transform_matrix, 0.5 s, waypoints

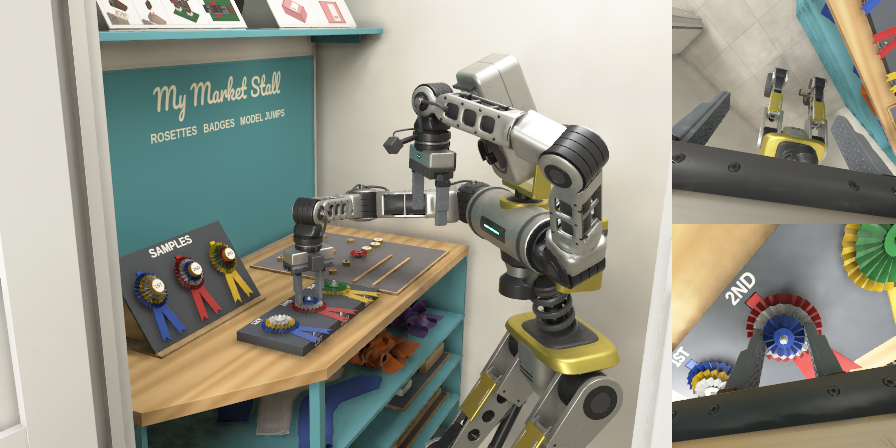R 486 -175 912, 0 0 -100, -95 -31 0, 43. L 313 135 1192, 0 0 -100, 0 -100 0, 110. Base. Camera 789 1346 1533, -23 -93 -27, -97 24 0
right matrix: 0.310 -0.951 0.002 0.486 -0.951 -0.310 -0.001 -0.175 0.001 -0.002 -1.000 0.912; gripper: 0.043
left matrix: 1.000 0.001 0.000 0.313 0.001 -1.000 -0.002 0.135 0.000 0.002 -1.000 1.192; gripper: 0.110
base: 0.000 0.000 0.000

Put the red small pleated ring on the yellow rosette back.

right matrix: 0.311 -0.950 0.005 0.486 -0.950 -0.311 -0.007 -0.176 0.008 -0.003 -1.000 0.926; gripper: 0.062
left matrix: 1.000 0.001 0.000 0.314 0.001 -1.000 -0.002 0.135 0.000 0.002 -1.000 1.192
